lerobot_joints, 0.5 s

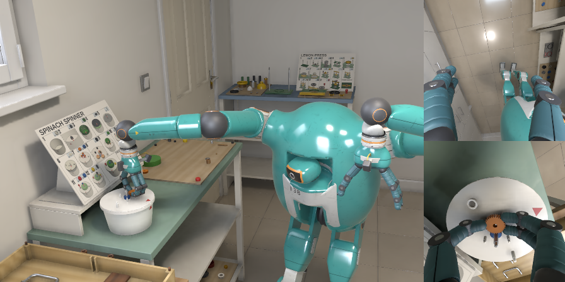R joints 125 21 114 85 74 82 29, 478 -515 111, 1 -2 -100, 26 96 -2, 22, tips 0 -21 129, 12 18 130, -12 20 130. L joints 110 87 -57 117 -64 105 -28, 390 260 234, 0 0 -100, 0 -100 0, 126, tips 0 75 145, 12 -74 147, -12 -74 147. Torso joints 433. Base. Camera 1474 486 775, -79 -52 -33, -54 84 -5
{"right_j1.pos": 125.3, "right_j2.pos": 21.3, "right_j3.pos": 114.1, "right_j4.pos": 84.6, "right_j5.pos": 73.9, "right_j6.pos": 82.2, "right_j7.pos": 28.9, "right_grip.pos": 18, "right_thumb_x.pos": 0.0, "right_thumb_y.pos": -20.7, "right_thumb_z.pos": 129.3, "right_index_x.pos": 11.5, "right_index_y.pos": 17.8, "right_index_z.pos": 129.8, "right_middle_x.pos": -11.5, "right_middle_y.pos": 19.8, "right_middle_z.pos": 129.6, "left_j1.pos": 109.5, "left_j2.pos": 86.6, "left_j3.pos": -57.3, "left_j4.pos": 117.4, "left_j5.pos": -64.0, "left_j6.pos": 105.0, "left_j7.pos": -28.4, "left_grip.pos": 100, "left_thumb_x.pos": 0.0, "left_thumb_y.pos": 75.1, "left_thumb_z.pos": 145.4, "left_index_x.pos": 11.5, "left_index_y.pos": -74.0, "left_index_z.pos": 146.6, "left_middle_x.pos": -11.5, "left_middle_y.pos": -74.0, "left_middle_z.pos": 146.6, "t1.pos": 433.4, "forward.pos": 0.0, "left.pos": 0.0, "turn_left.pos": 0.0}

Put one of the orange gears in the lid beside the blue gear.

{"right_j1.pos": 124.6, "right_j2.pos": 21.2, "right_j3.pos": 114.7, "right_j4.pos": 84.8, "right_j5.pos": 74.5, "right_j6.pos": 81.6, "right_j7.pos": 28.6, "right_grip.pos": 6, "right_thumb_x.pos": 0.0, "right_thumb_y.pos": -18.7, "right_thumb_z.pos": 128.8, "right_index_x.pos": 11.5, "right_index_y.pos": 15.3, "right_index_z.pos": 128.8, "right_middle_x.pos": -11.5, "right_middle_y.pos": 17.8, "right_middle_z.pos": 129.1, "left_j1.pos": 109.5, "left_j2.pos": 86.5, "left_j3.pos": -57.4, "left_j4.pos": 117.4, "left_j5.pos": -64.0, "left_j6.pos": 105.1, "left_j7.pos": -28.4, "left_grip.pos": 100, "left_thumb_x.pos": 0.0, "left_thumb_y.pos": 75.1, "left_thumb_z.pos": 145.5, "left_index_x.pos": 11.5, "left_index_y.pos": -74.0, "left_index_z.pos": 146.6, "left_middle_x.pos": -11.5, "left_middle_y.pos": -74.0, "left_middle_z.pos": 146.6, "t1.pos": 433.3, "forward.pos": -0.2, "left.pos": -0.1, "turn_left.pos": 0.0}
